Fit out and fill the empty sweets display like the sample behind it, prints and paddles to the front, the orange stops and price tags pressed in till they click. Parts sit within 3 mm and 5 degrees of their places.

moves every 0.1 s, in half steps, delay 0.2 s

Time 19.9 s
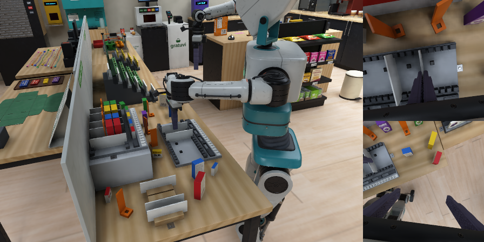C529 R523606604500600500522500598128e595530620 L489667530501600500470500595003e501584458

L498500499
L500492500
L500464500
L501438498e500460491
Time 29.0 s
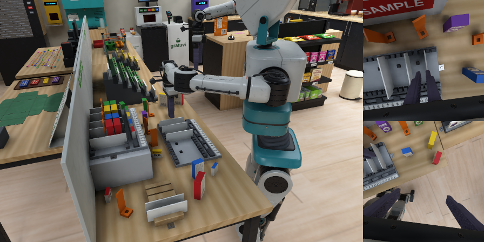C529 R523606604500600500522500598128e595530620 L484654540500600500470500595014e503580469

L499500370e492490371
L501502371e504494375
L500502373e515494379
L499502370498500499500e525498382
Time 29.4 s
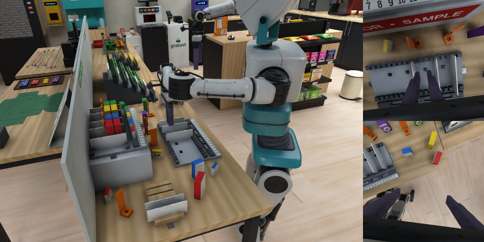C529 R523606604500600500522500598128e595530620 L484652513500600500470499595020e500576444

L499502370e535502382
L499502370e545498391
L499502370
L498500372
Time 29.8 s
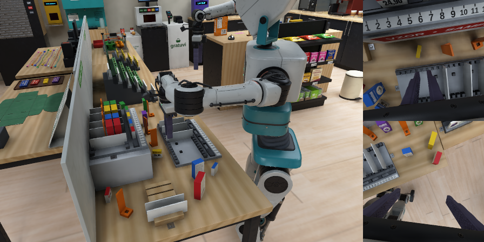C529 R523606604500600500522500598128e595530620 L484652485499600501470499595020e505575416

L498500372
L500500373
L500500373e578502425
L499502370
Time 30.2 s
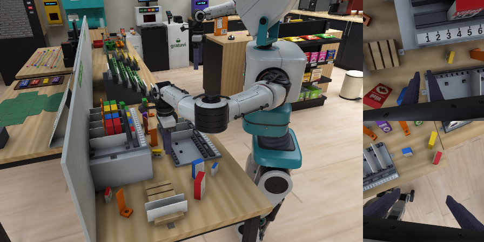C529 R523606604500600500522500598128e596530620 L483652456500600501470499595020e519576394

L498502372
L500502373
L498502372
L500510384
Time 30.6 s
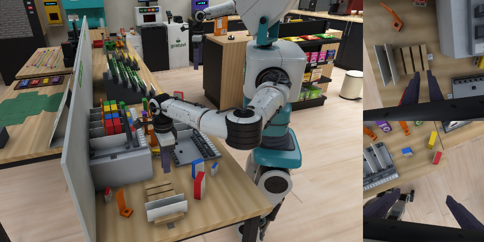C529 R523606604500600500522500598128e595530620 L483652428500600501470499595020e537578379

L501528415
L499534449
L499520478
hold
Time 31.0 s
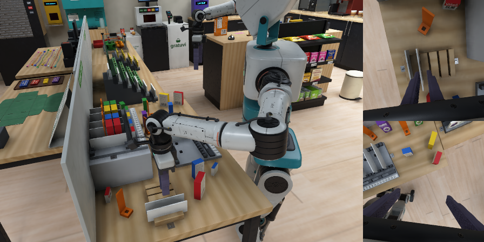C529 R523606604500600500522500598128e595530620 L483656405500600501470500595020e550581372

hold
hold
hold
L499522502
L498544504
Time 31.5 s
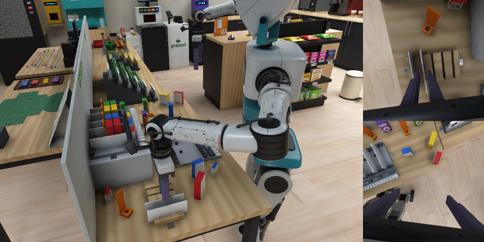C529 R523606604500600500522500598128e595530620 L483658404500600500470500595020e551581372

L497548501
L498536499502500501480
L500520500
hold
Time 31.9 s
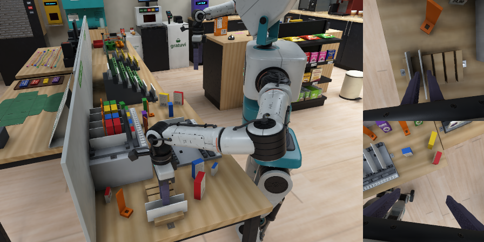C529 R523606604500600500522500598128e595530620 L483665404500600500470500595020e549582372

hold
hold
hold
hold
